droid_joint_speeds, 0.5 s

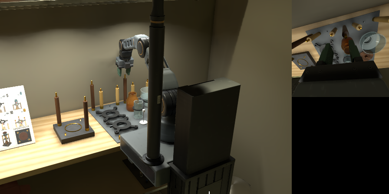R joints 8 49 59 1 59 -4, 687 -88 225, 23 -1 -97, -8 -100 0, 44. Torso joints 588. Base. Camera -929 735 880, 78 -47 -41, -51 -86 2

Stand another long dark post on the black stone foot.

[0.07, 0.05, -0.08, 0.06, 0.01, -0.23, 0.53, 0.000, 0.000, 0.000, 0.000]
